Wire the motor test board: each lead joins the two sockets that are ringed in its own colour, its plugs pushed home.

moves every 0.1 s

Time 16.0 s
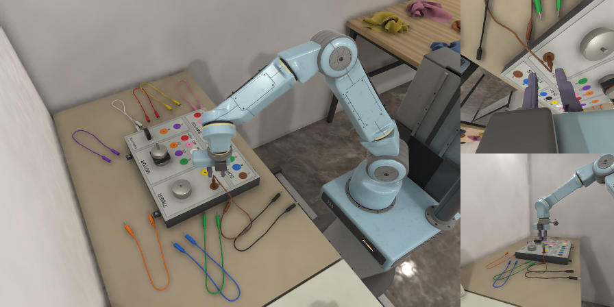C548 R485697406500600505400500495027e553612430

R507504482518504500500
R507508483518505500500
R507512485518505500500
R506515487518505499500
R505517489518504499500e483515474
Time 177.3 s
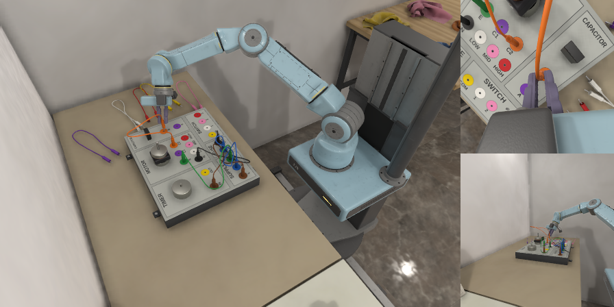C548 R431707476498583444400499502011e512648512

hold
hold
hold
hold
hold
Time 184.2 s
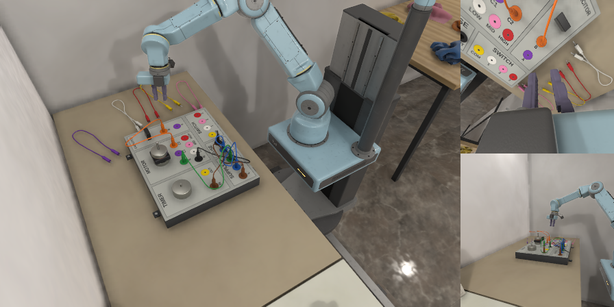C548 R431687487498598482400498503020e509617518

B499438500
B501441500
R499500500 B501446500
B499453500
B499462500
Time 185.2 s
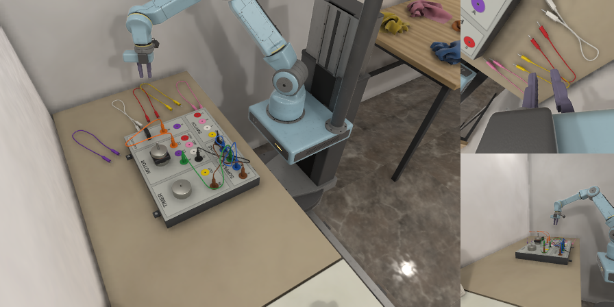C548 R414686518498598482400498503020e491617552

hold
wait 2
R501499500
R502497500
R506497501502504500500
R510499502503508500500
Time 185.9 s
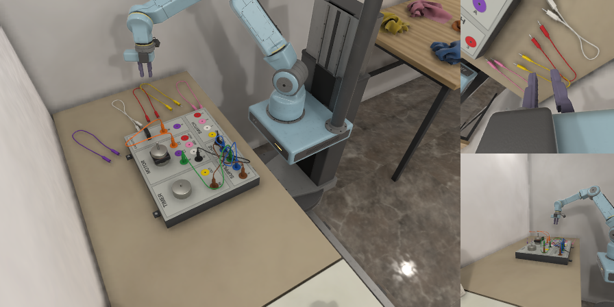C548 R416686518497599483400498505020e492616551

R512500501505512499500
R512500502507516499500
R511502501507517498500
R512504501507517498500
R511506501507517497500
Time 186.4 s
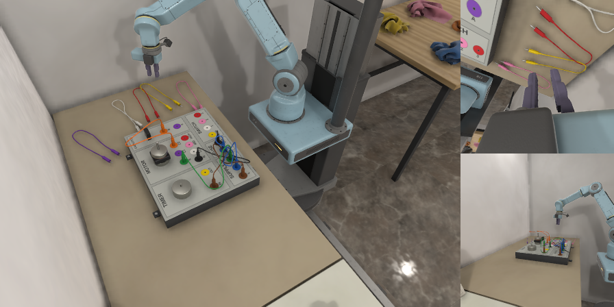C548 R422687519497600495405498533020e497611544

R511506501507517497500
R510507501507517496500
R510508501507517496500
R509508501507517495500
R510508501506518495500
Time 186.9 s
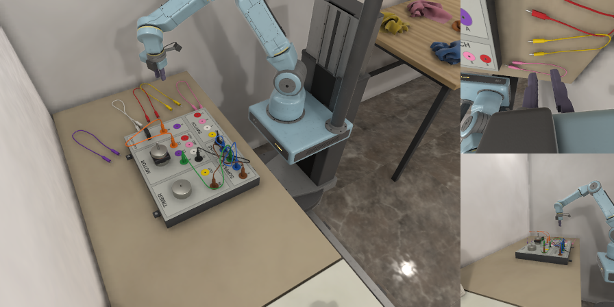C548 R428690519504600508421499561020e497610538

R509508501505517495500
R509508502505517494500
R509508501505517494500
R509508501505517494500
R509508501504517494500e491506500
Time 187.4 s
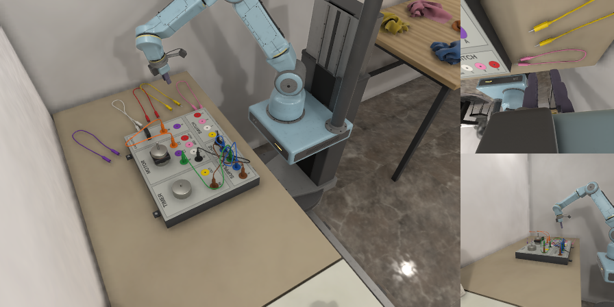C548 R433695520518597514445499583020e494612535

R509509501503517493500
R509508502503517493500
R509508501503517493500
R508508501502517493500
R508509502501517492500
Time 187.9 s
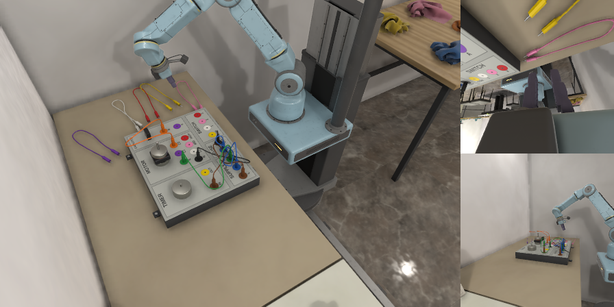C548 R437699521535593510475499597020e489615535

R509508502501517492500
R508508502501516493500
R505505501501510496500
hold
hold
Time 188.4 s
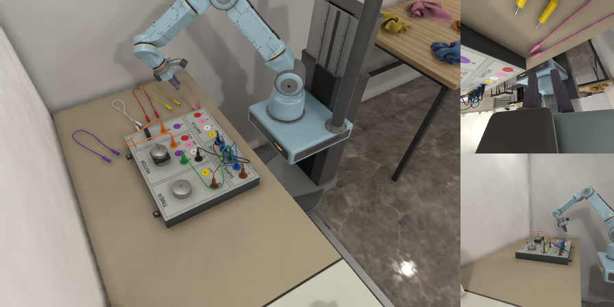C548 R440703521545589503497499600020e486617536

hold
R504503501499507497500
R508507501499514494500
R509509502499517492500
R508509502499517492500
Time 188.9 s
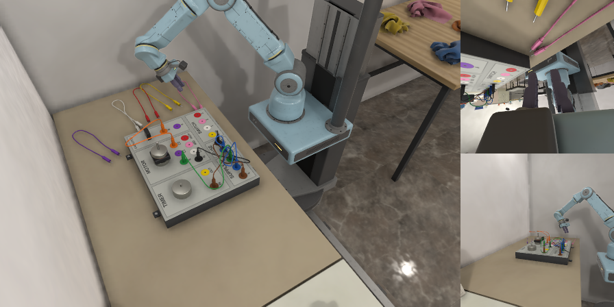C548 R443705522553585492516500599020e485619538

R508508503498517493500
R509508502498518493500
R510508502497518493500
R509508502497517493500
R509508502496516493500
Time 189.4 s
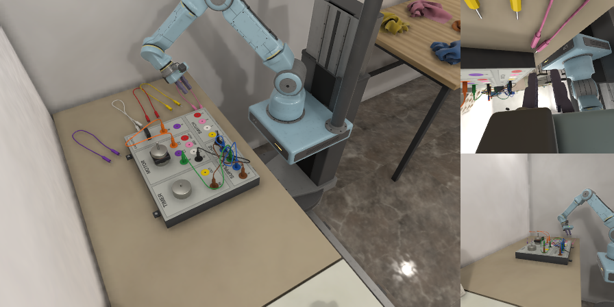C548 R448710523557576469548500588020e483621543

R509508502496517494500e501504516
R509507503496517494500e502502516
R510507503495517494500
R509508502495517495500
R509509503495517495500
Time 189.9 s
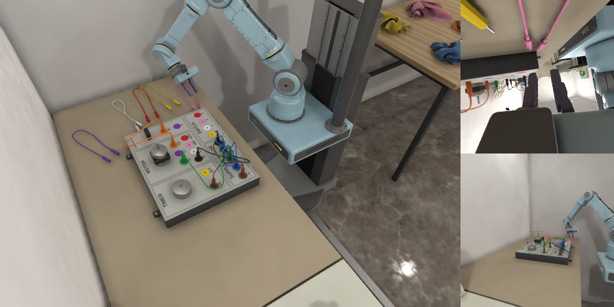C548 R453714525551567446573500568020e484622551

R508509502494517495500
R506511502493518495500
R503512502494517496500
R501512501494516497500
R500509501495514498500
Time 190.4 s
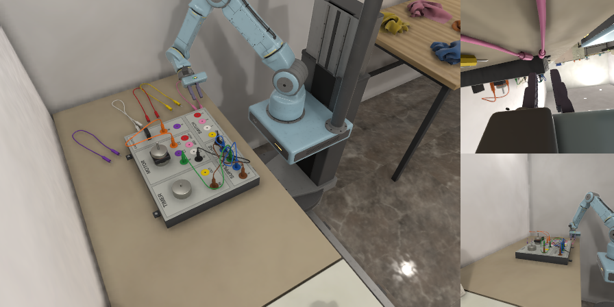C548 R455720525535555424591500542020e484626559

R500506501496510499500
R500504500498505499500
hold
hold
hold
hold
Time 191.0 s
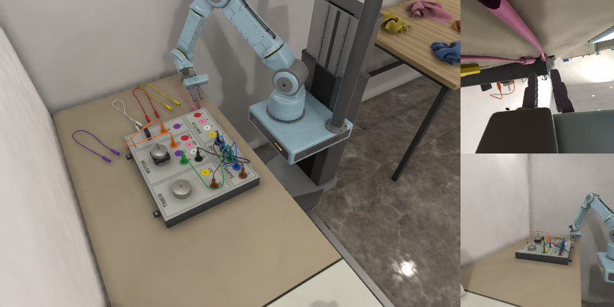C548 R455722525530553421593500536020e484627561

R505502496500501500500
R510505491
R509509489500501500500
R506513491500501500500
R504512495
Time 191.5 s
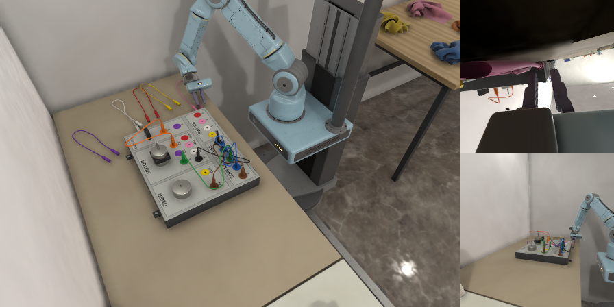C548 R459726521529553420594500534020e483627560

R502508497
hold
R500501500
R500500500500500500480
hold
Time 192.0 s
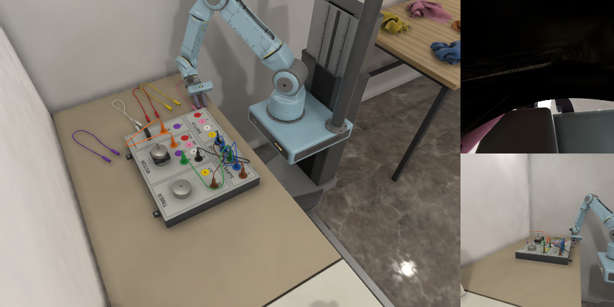C548 R459728521529553420594500534018e482629560

hold
hold
hold
hold
hold
hold
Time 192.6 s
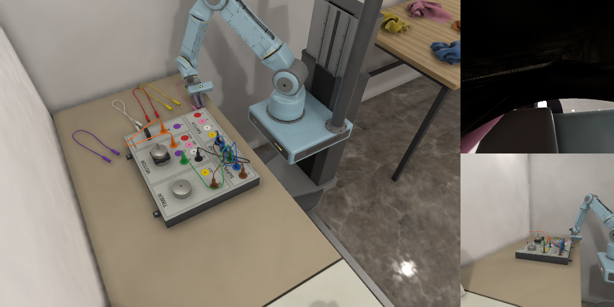C548 R459728521529553420594500534010e482629560

R500495501
R500489501501500501500
R499478500504500502500
R499468498507501503500
R499461494512501504500
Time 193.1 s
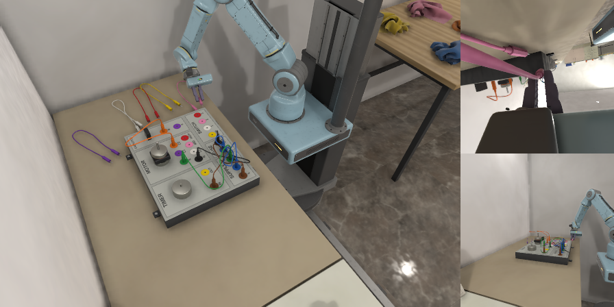C548 R459716520526560424594501533010e488620556

R499459491516501505500
R498460488518501506500
R498461487518502506500
R498463482517502506500
R497466477517501506500
